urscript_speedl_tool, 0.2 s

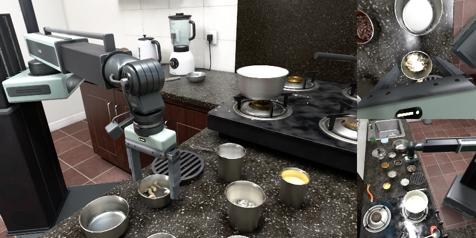R -74 382 483, 0 100 1, -82 0 58, 105. Camera 429, -2 41 91, 100 5 0

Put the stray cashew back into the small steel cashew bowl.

speedl(in_tool([0.000, 0.000, 0.027, 0.00, 0.00, 0.00]), a=5)
rq_move(11)
